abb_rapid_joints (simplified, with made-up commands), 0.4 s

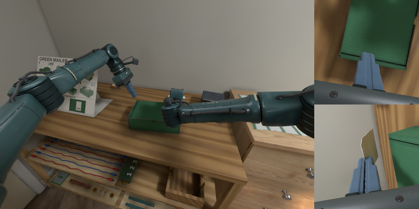R joints 101 1 -113 86 23 -74 19, 624 63 148, 97 3 -26, -26 0 -97, 0. L joints 93 34 -80 43 107 -92 108, 623 273 136, 5 -43 -90, -99 -12 0, 0. Torso joints 263. Base. Head 15 33. Camera 116 23 432, 81 21 -54, 25 -97 0
T_ROB_R: MoveAbsJ [100.7,1.1,-113.2,86.1,23.2,-74.2,19.4], v10, fine, tool0;
T_ROB_R: g_MoveTo 0.3;
T_ROB_L: MoveAbsJ [92.7,34.2,-79.6,43.1,107.5,-92.3,108.0], v10, fine, tool0;
T_ROB_L: g_MoveTo 0.0;
Set_torso [263.4];
Set_base [0.0,0.0,0.0];
Set_head [14.8,32.6];

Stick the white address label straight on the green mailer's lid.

T_ROB_R: MoveAbsJ [98.5,-9.4,-110.6,82.3,23.6,-76.7,18.3], v300, fine, tool0;
T_ROB_R: g_MoveTo 0.4;
T_ROB_L: MoveAbsJ [92.7,34.3,-79.6,43.6,107.3,-92.1,108.3], v10, fine, tool0;
T_ROB_L: g_MoveTo 0.3;
Set_base [0.1,0.2,0.0];
Set_head [14.6,32.6];
